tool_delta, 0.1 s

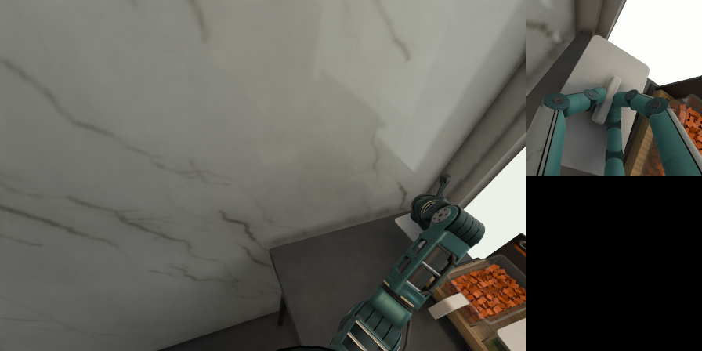R 490 569 379, 62 74 24, 37 0 -93, 6, tips 0 -20 152, 6 3 150, -6 4 150. Base. Camera 1593, 0 71 71, 100 0 0

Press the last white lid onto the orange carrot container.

R512539447499499501519t500534479i473478472m524481478 B500500500
